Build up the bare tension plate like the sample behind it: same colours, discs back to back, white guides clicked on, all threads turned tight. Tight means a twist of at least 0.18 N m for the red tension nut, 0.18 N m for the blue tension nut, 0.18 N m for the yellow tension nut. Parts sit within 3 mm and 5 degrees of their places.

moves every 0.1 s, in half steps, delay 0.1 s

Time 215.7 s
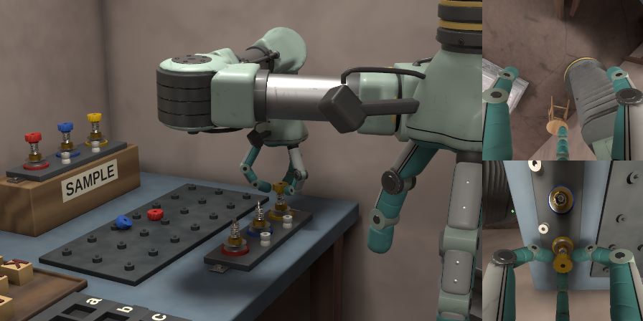C516 R519601556500600500434500575032t500476632i521512633m480512632e487542495 L540551363500600500442500581142t500582647i571459647m429459647e597508325

R502496499501358502500
R502498499501358502500e509430495
R502498499501358502500
R502496499500358500500
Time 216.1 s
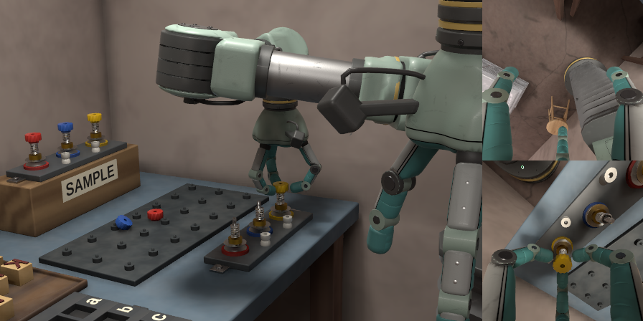C516 R518601556500600500401500516033t500476632i521512633m479512633e488534495 L540551363500600500442500581142t500582647i571459647m429459647e597508325

R503496501500358500500m500501500
R503496501500358500500
R503498501500360500500
R502498499501360502500e525432509
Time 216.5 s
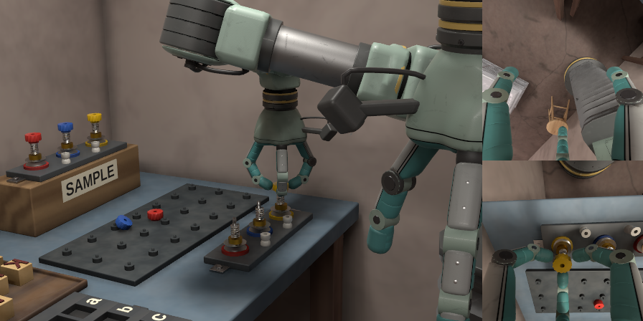C516 R518601556500600500424499435033t500476632i521512633m479512633e491520497 L540551363500600500442500581142t500582647i571459647m429459647e597508325

R502496499501360502500
R504496498501358502500
R504496500500358500500
R503496501500358500500
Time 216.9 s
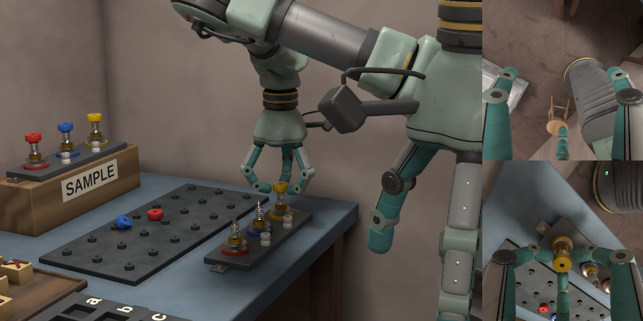C516 R518601556499600499482499402033t500476632i521512633m479513633e495512499 L540551363500600500442500581142t500582647i571459647m429459647e597508325

R503496501500358500500
R502496499501358502500e544434526
R502498499501358502500
R502498499501358502500
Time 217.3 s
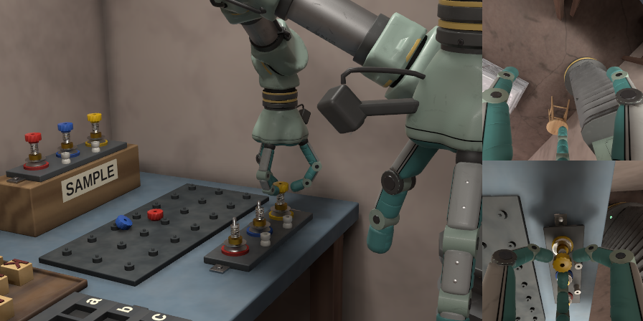C516 R518601556500600499557499418033t500476632i521512633m479513633e501501503 L540551363500600500442500581142t500582647i571459647m429459647e597508326

R502498499500360500500
R503496501500360500500
R503496501500358500500
R502496499501358502500
